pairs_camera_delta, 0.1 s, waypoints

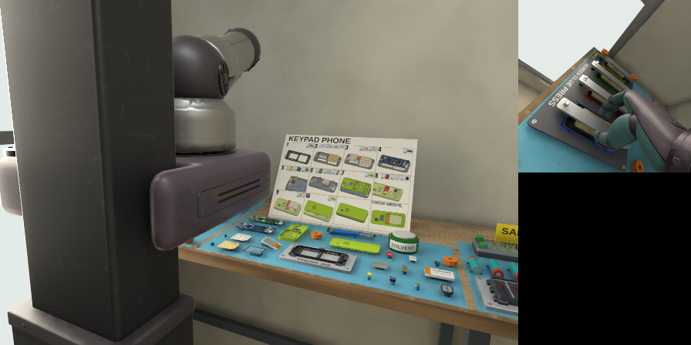R -381 88 1055, -1 99 17, -90 -9 44, 30, tips 15 24 125, 24 68 126, 7 68 126, -10 42 57, -22 41 52. Base. Camera 1130, 2 -99 -17

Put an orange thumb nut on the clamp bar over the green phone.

position x=+0 y=-30 z=-5 rotation rx=+0.2 ry=-0.3 rz=+0.0 grip=+4 thumb thumb_x=+0 thumb_y=-1 thumb_z=-1 index index_x=+0 index_y=+2 index_z=+0 middle middle_x=+0 middle_y=+2 middle_z=+0 ring ring_x=+0 ring_y=+0 ring_z=+5 little little_x=+0 little_y=-2 little_z=+5 | base forward=+0 left=+0 turn_left=+0.0
